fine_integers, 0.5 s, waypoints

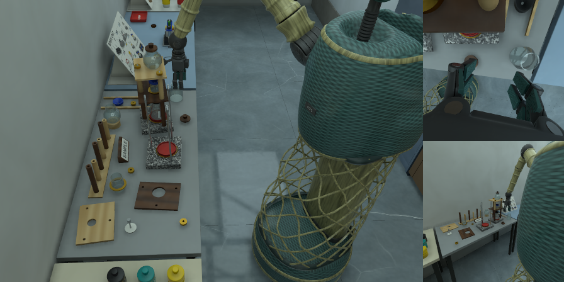R 472 -665 920, 0 1 -100, -51 -86 -1, 76. Base. Camera 993 786 1972, -32 -65 -69, -91 42 2
47210,-66504,92044,-30254,8236,29,7617,0,0,0

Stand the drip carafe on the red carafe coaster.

46108,-76486,88702,-31242,2760,-15,7619,0,0,-10
